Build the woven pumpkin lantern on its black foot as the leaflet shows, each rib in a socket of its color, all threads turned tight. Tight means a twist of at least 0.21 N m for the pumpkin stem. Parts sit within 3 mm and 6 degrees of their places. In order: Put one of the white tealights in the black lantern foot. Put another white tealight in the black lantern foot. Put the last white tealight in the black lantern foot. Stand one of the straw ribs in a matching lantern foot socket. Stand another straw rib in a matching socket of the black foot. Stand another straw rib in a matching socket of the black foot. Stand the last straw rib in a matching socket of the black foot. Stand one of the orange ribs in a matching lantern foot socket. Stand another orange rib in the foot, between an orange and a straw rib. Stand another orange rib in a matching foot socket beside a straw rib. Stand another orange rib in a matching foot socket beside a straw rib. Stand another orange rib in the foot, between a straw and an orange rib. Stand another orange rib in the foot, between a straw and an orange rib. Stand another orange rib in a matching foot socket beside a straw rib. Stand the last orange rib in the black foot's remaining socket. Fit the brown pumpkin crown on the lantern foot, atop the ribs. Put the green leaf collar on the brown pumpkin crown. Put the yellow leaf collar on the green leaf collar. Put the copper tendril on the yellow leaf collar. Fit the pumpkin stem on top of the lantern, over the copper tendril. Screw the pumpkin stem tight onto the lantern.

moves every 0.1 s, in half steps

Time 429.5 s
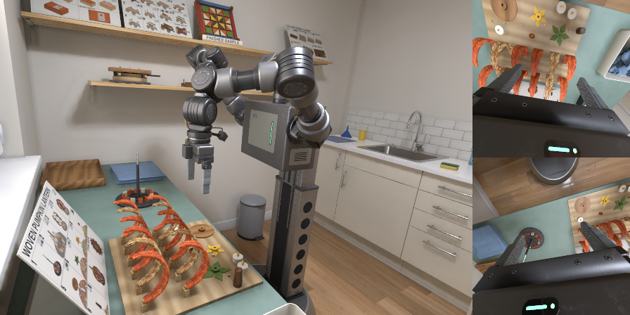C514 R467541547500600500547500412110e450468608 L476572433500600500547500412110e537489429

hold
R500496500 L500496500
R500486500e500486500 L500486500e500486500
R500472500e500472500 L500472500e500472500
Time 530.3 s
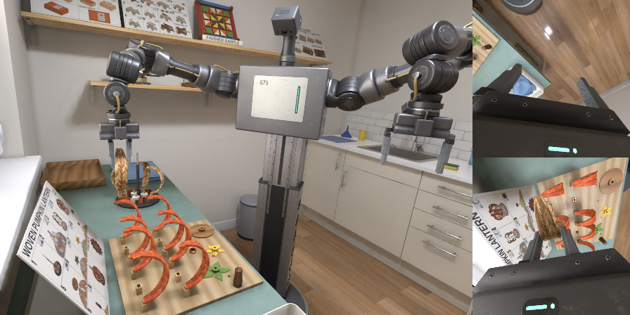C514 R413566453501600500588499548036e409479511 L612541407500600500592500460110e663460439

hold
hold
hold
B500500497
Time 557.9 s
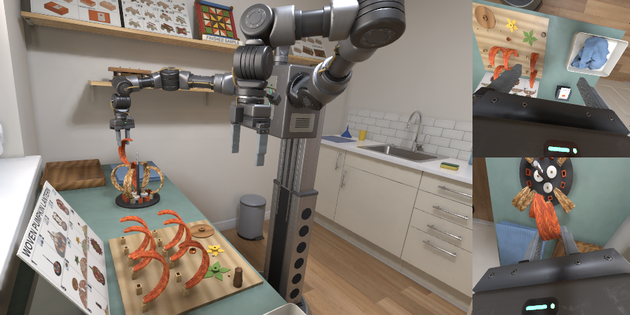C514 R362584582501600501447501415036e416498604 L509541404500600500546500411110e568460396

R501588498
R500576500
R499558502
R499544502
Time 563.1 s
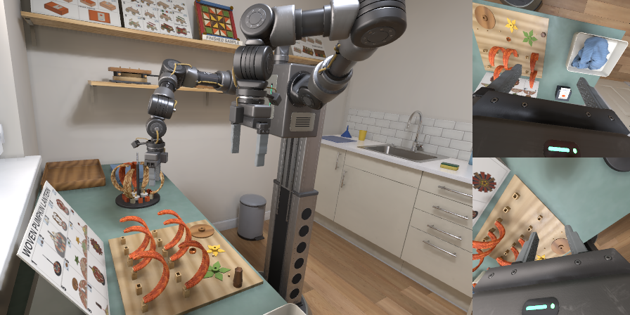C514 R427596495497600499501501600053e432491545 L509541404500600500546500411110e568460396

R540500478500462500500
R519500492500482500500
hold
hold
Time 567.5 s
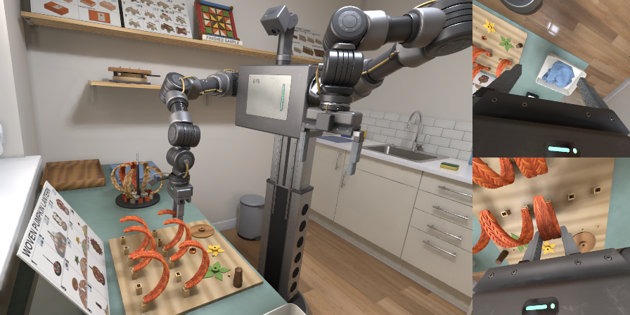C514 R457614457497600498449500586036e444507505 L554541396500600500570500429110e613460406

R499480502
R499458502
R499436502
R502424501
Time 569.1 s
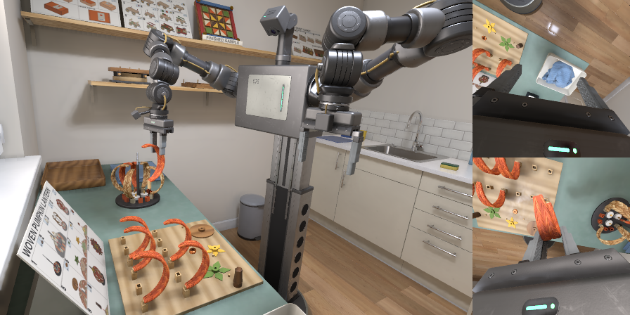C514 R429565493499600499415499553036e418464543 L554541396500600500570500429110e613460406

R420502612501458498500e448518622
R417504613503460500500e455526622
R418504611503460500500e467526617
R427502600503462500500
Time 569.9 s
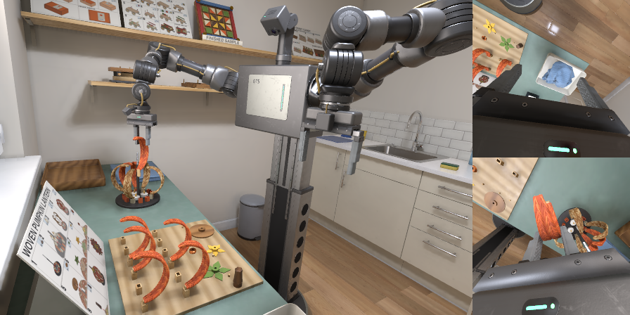C514 R406566525500600499401500515036e407470581 L554541396500600500570500429110e613460406

hold
hold
hold
B500500492
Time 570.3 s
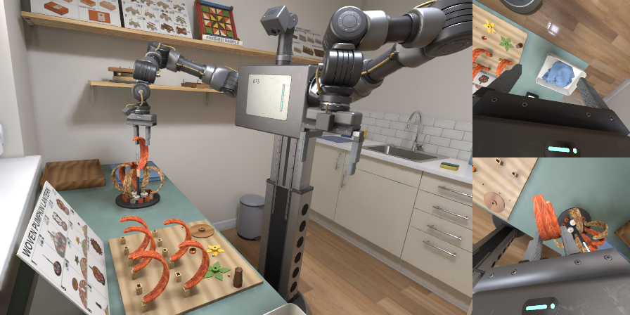C514 R405566525500600500401500515036e407470581 L554541396500600500570500429110e613460406

B500500477
R499500502 L497500500 B500500459
R496502505 L493498502 B500500444
B500500434
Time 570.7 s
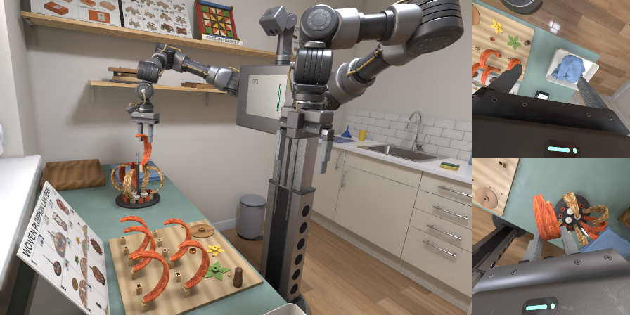C514 R404566544500600500404500528036e411470596 L535541397500600500561500421110e599460401

R498502506 B500500428
B500500428
L503500500 B500500429
B500500438
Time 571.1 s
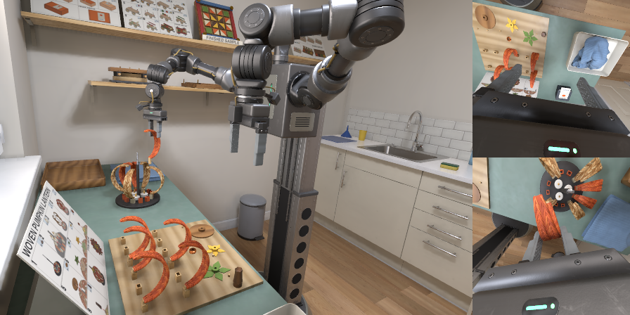C514 R406566576500600499411500546036e424470625 L505541405500600500543500410110e567459396

B500500449
B500500465
R500498497 B500500482
R501498496 L505500497
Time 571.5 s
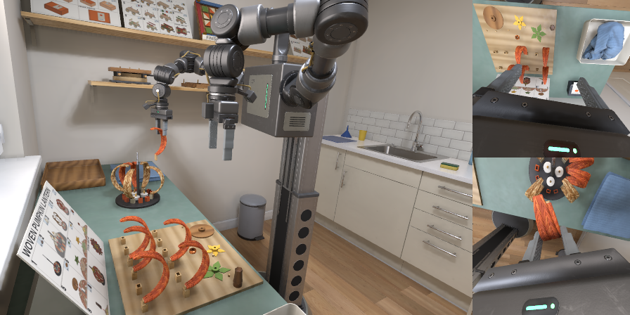C514 R409566589500600499416500554036e433470639 L492541411500600500535500406110e550459395

R502498494503498500500 L507502495
hold
R500500497500500500500
hold
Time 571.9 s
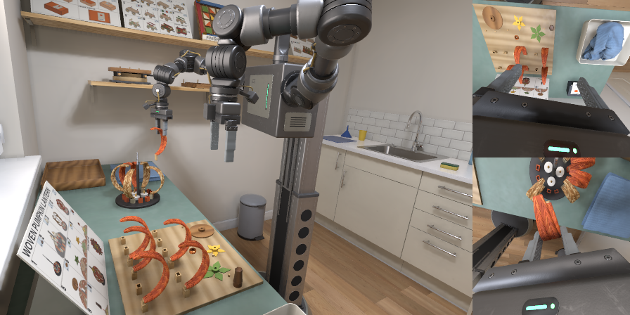C514 R409566587500600500416500554036e432470638 L493541409500600500535500407110e551460395

hold
R500500503
hold
hold
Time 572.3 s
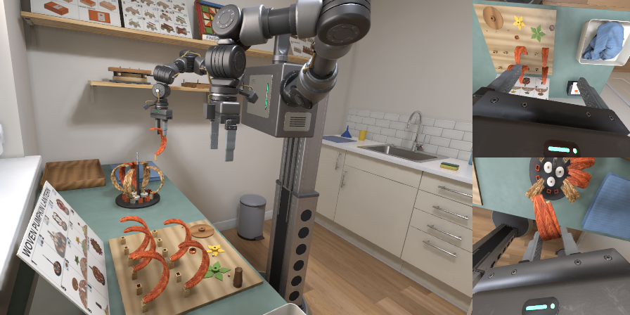C514 R409566588500600500416500554036e432470638 L493541410500600500535500407110e551460395

hold
R481500505
R461504510
R449522513500500503500e489528494
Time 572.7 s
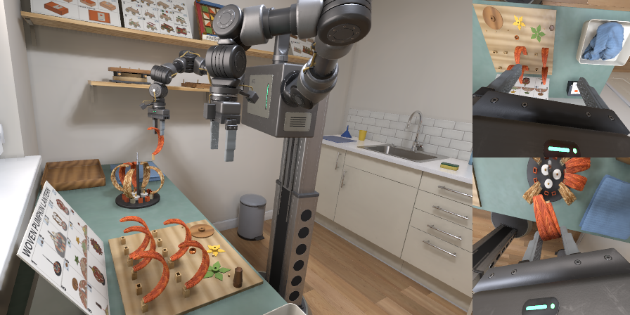C514 R404566589500600500416500554036e432471637 L493541410500600500535500407110e551460395

R453546511e485546496
R471574508
R488592503
R500602500
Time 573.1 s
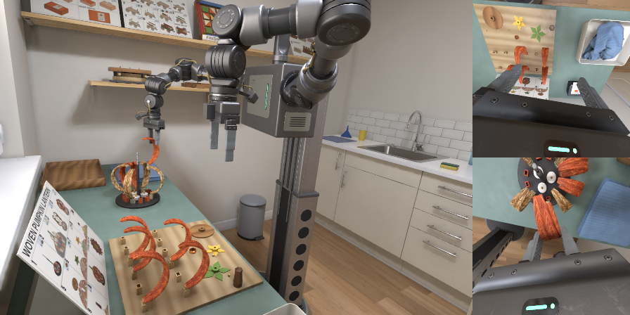C514 R398582590499600500416499554036e429481635 L493541410500600500535500407110e551460395

R503598500e488574493
R503586500e493568499
R502574501e494552495
R500556500e493534492
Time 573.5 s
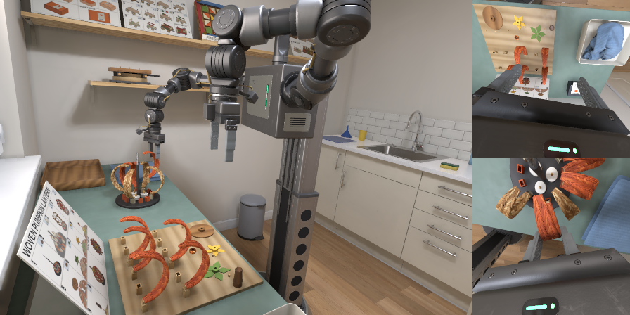C514 R399599590499600500416499554036e426495634 L493541410500600500535500407110e551460395

R500542500
R503528500
R500514500
R500506500
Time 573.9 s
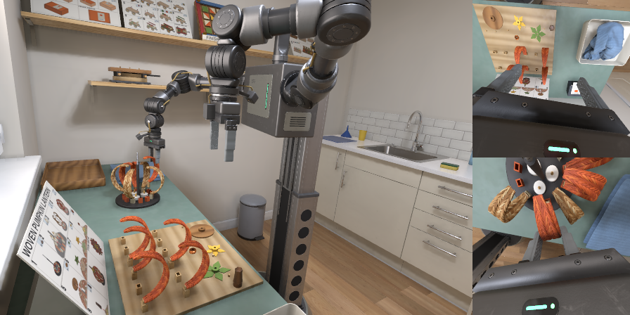C514 R399604590499600500416499554036e426498632 L493541410500600500535500407110e551460395

hold
hold
R500498500
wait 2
R502506501
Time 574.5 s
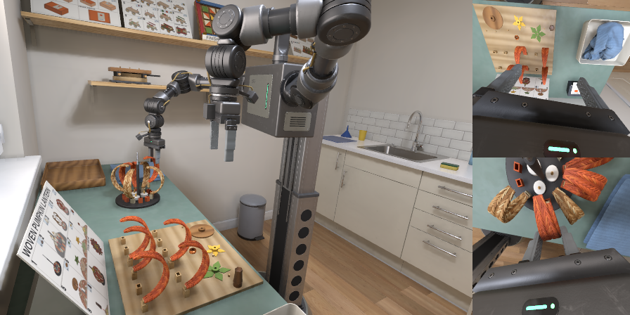C514 R399604590499600500416499554036e426499632 L493541410500600500535500407110e551460395

R502512501
R502516501
R500516500
R500518500
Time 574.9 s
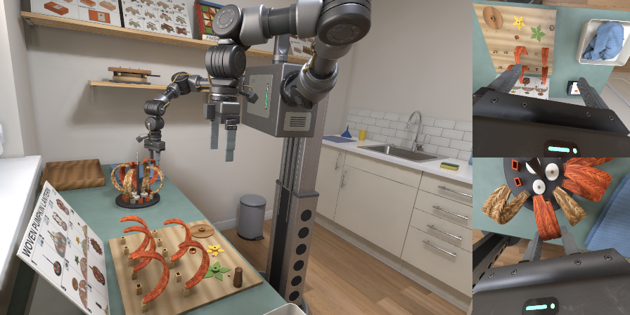C514 R399608590499600500416499553036e426500632 L493541410500600500535500407110e551460395

R500522500499502502500
R500528500
R502528501
R500518500e502522501
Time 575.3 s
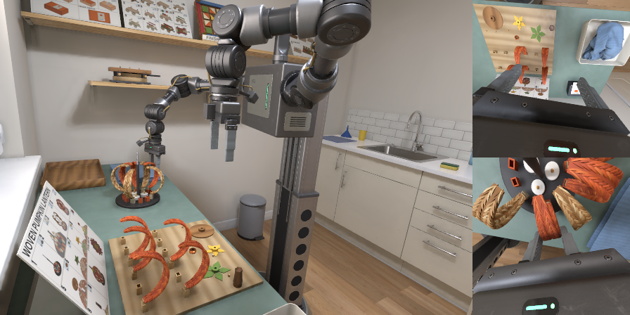C514 R399613590498600500416499554036e426504631 L493541410500600500535500407110e551460395

Re500512500
hold
hold
R500500500500500500510
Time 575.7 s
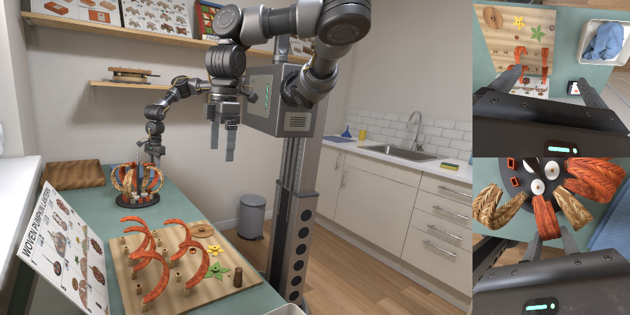C514 R399613590498600500416498554036e426505631 L493541410500600500535500407110e551460395

R500500500500500500504
hold
hold
R500496500
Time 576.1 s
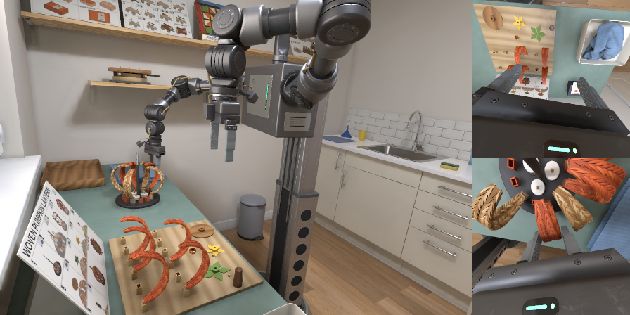C514 R399613590498600500416499554040e426505631 L493541410500600500535500407110e551460395

R500476500
R500452500
R500424500
R499408494500502500513
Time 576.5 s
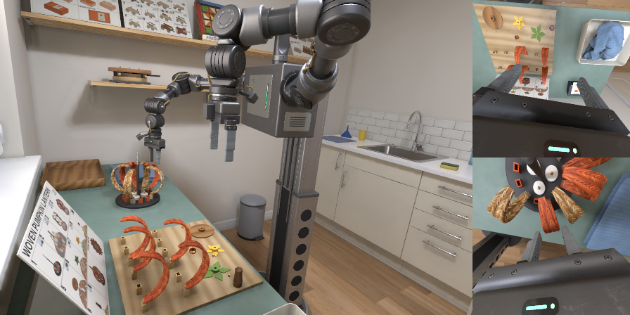C514 R399602590498600500416498554040e426500634 L493541410500600500535500407110e551460395

R497406462500514500500
R496420424500530500500
R495458387500544500500
R492496367498552499500
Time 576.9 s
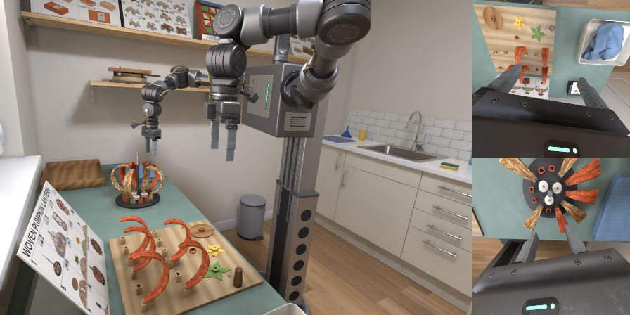C514 R398589577497600499427498569053e424492626 L493541410500600500535500407110e551460395

R493518357498556499500
R491520359500556500500e483524362
R492518361500554500500
R492516361499554502500
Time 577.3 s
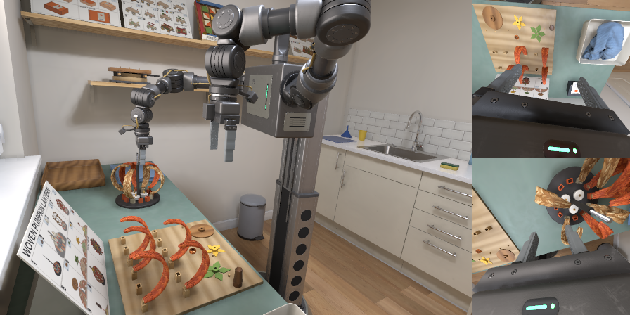C514 R397593544498600500464499593053e421498598 L493541410500600500535500407110e551460395

R495516364499554502500
R495516377499550502500
R495512402499538502500
R497508432499528502500
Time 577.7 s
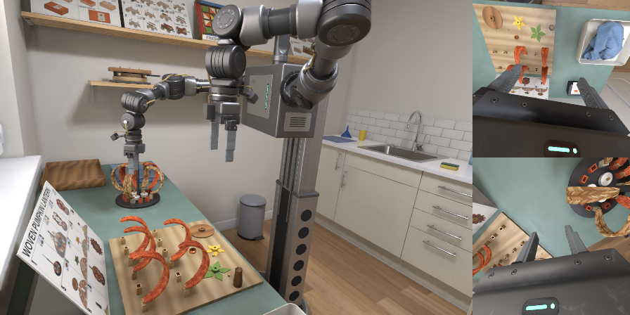C514 R396596521498600501495499600053e427505571 L493541409500600500535500407110e551460395

R497504468
hold
R498500503499500502500
hold
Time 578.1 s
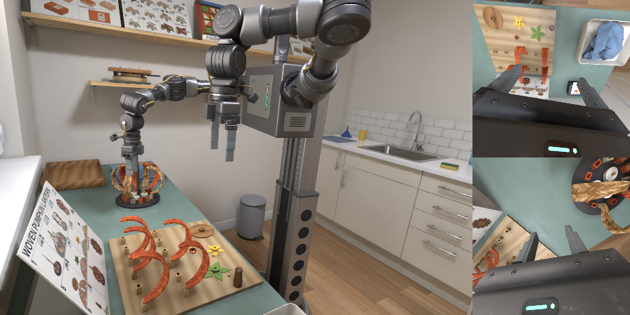C514 R396596518497600500499500600053e429506566 L493541410500600500535500406110e551460395

hold
B500500501
B500500508
R500500500 B500500520
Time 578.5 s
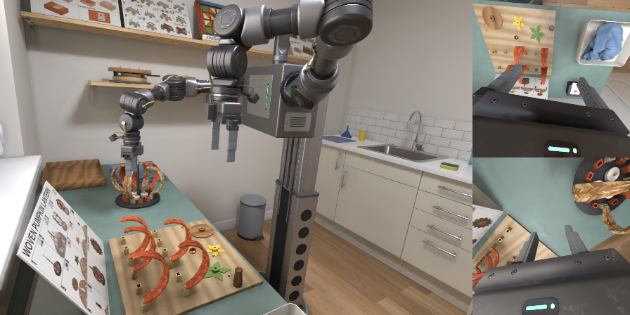C514 R396596516497600500498500600053e429506565 L495541409500600500537500407110e552460395

R501500498 L503500500 B500500536
B500500550
R505498494 L507500495 B500500562
B500500570
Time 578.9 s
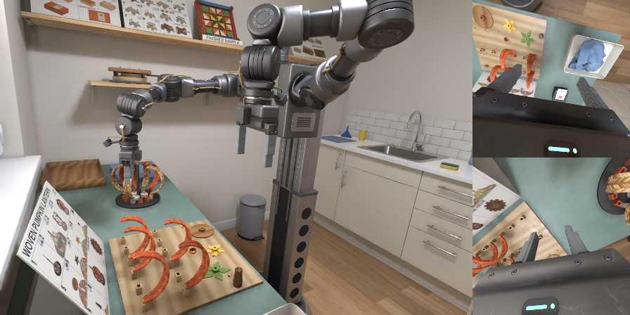C514 R403596492498600499483500599053e428506548 L517541401500600500550500414110e572460396

B500500575
B500500577
L500498503 B500500576
B500500572
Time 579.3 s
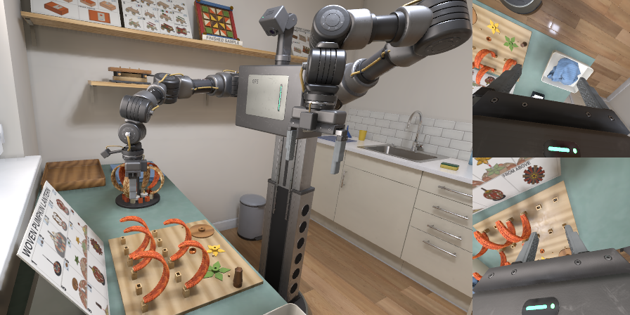C514 R419596460498600499462500592053e431506520 L550541396500600500568500427110e605460403

L502500501 B500500562
L499500502 B500500553
B500500540
R496500502 L495498503 B500500525
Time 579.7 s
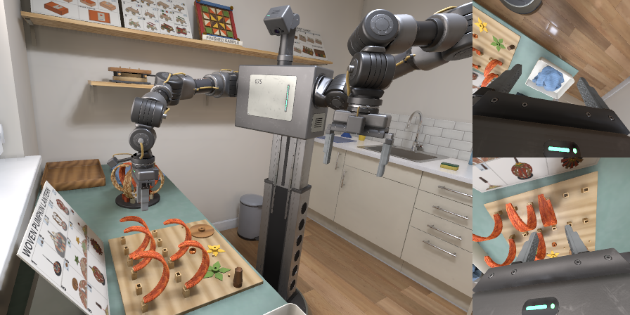C514 R433596442497600499449500586053e437506501 L572541397500600500577500437110e628460413

R495500503 L493498502 B500500511
R493500505
L494500501
hold
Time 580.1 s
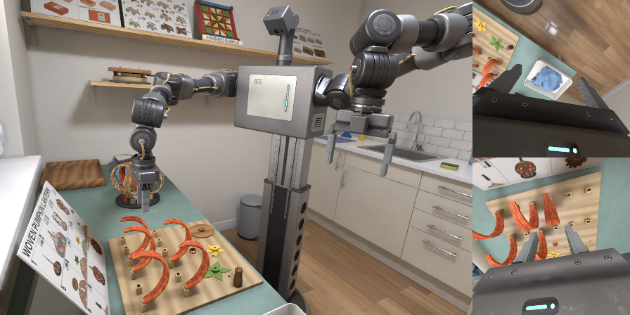C514 R433596441498600499448500586053e438506499 L572541397500600500578500438110e630460414

R503500500
hold
hold
hold
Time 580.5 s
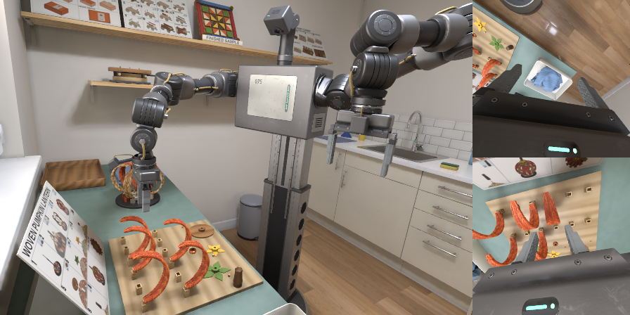C514 R434596441498600499448500586053e438506499 L572541397500600500578500438110e629460414

R499504502
R496522505
R495544506500502500500
R496564505
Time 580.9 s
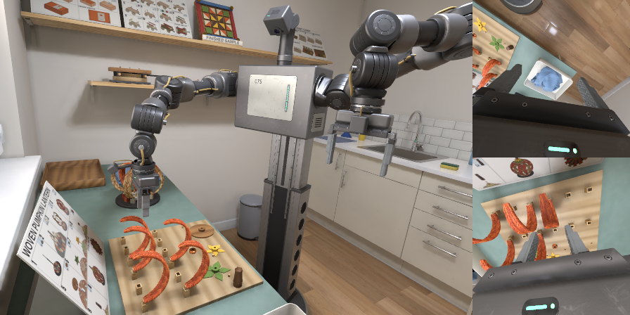C514 R433602442498600499449500586053e438509499 L572541397500600500578500437110e629460414

R498570499
R500562500
R500544500
R500522500
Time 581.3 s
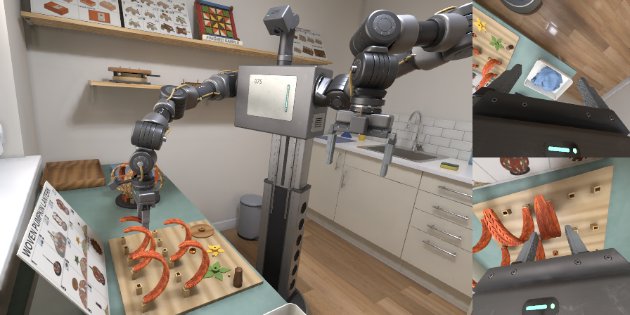C514 R433613442498600499449500586053e443517498 L572541397500600500578500438110e629460414

R499508502
hold
R499500502500500500460
R500500500500500500460
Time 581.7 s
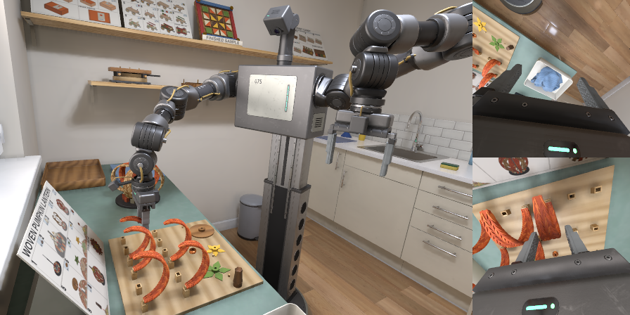C514 R433614442498600499449500586053e443518498 L572541397500600500578500438110e629460414

R500500500500500500460
hold
R500500500500500500461
hold
